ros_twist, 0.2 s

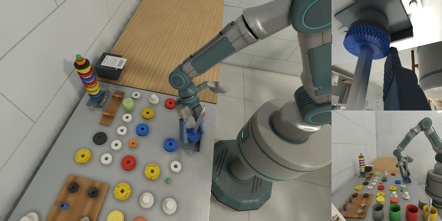R 378 216 63, -53 23 -82, -50 -86 8, 72. Camera 384 591 714, 21 -51 -83, -90 -44 4

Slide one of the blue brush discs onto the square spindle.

twist: {linear: {x: 0.002, y: -0.003, z: -0.001}, angular: {x: 0.00, y: 0.00, z: 0.00}}
gripper: {position: 0.073}
